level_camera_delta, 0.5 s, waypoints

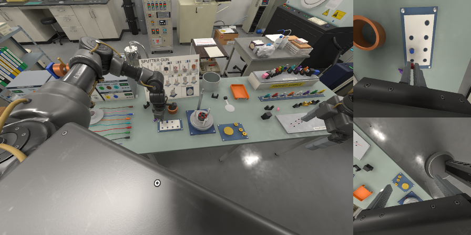R 460 365 191, 0 100 0, -41 0 -91, 110. L -95 639 425, 0 100 0, -15 0 -99, 9. Base. Camera 1547, 0 83 57, 100 0 0

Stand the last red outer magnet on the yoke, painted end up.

R500500500 L666392512500519501497 B500500500
